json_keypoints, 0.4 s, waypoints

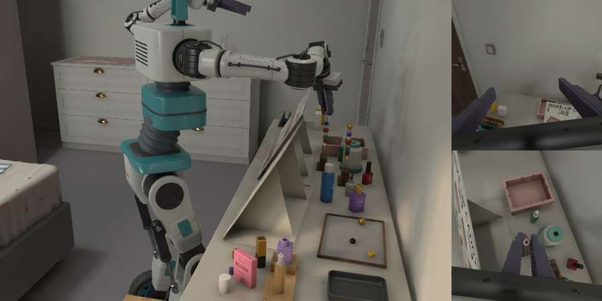R 585 -176 227, 40 22 -89, 48 -88 0, 15. L 444 255 570, 89 -35 -29, -32 -94 14, 128. Base. Camera -429 -1552 640, 38 87 -33, 92 -40 1
{"right": {"points": [536.6, -202.7, 333.7, 576.2, -160.8, 227.0, 593.2, -191.5, 227.0]}, "left": {"points": [337.3, 297.1, 605.2, 420.1, 185.6, 581.0, 467.9, 324.0, 559.6]}, "base": [0.0, 0.0, 0.000]}

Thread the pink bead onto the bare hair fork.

{"right": {"points": [537.3, -203.2, 323.9, 580.5, -167.8, 217.2, 590.2, -185.3, 217.2]}, "left": {"points": [337.3, 297.2, 605.1, 420.1, 185.7, 581.0, 468.0, 324.1, 559.6]}, "base": [-0.2, -0.1, 0.000]}
